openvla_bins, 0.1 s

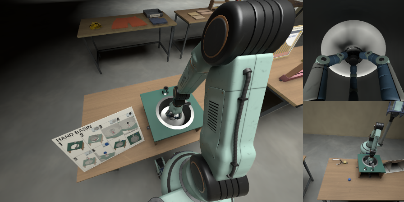R 156 103 738, 0 58 82, -27 79 -56, 34, tips 0 -25 146, 21 12 146, -22 13 146. Base. Camera 784, 0 -57 -83

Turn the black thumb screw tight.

128 128 128 128 127 127 63 128 128 128 128 128 128 128 128 128 128 128 128
